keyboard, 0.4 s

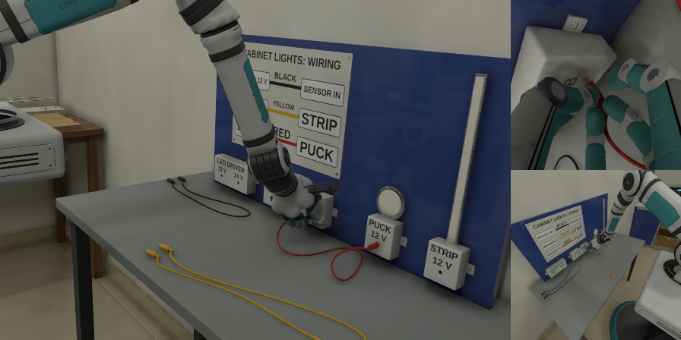R 143 439 1122, 40 68 62, -78 61 -15, 8, tips 0 -9 144, 27 -9 146, 10 9 146, -8 11 146, -27 -9 146. Base. Camera 1301, 2 29 96, 100 -5 0

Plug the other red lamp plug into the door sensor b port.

> d2 r2 i1 e1 l2 x8
